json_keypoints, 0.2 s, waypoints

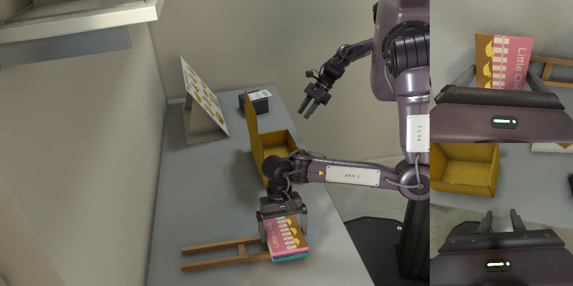R 357 -204 106, 53 37 -76, 57 -82 0, 40. L 365 404 47, -8 19 -98, 92 39 0, 109. Base. Camera 253 1125 850, 30 -78 -54, -95 -28 -13
{"right": {"points": [293.5, -248.2, 197.5, 340.2, -179.7, 105.7, 374.3, -228.7, 106.0]}, "left": {"points": [374.3, 381.7, 164.2, 424.2, 429.4, 46.6, 304.9, 379.0, 46.8]}, "base": [0.0, 0.0, 0.000]}

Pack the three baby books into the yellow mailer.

{"right": {"points": [293.6, -248.0, 197.5, 340.3, -179.6, 105.6, 374.5, -228.7, 105.9]}, "left": {"points": [374.5, 381.4, 153.0, 405.8, 421.4, 35.4, 323.4, 386.5, 35.7]}, "base": [0.0, -0.1, 0.000]}
